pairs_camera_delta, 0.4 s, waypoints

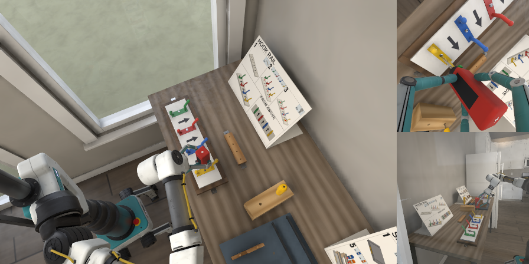R 11 114 1058, 51 -1 86, 57 -75 -35, 40, tips 0 -19 197, 23 18 199, -25 20 199. Base. Camera 1176, -9 -42 -90

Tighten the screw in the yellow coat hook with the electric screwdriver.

position x=+1 y=+3 z=+5 rotation rx=-0.4 ry=-0.2 rz=+0.2 grip=-15 thumb thumb_x=+1 thumb_y=+21 thumb_z=-6 index index_x=-57 index_y=-23 index_z=-30 middle middle_x=+60 middle_y=-28 middle_z=-32 | base forward=+0 left=+0 turn_left=+0.0
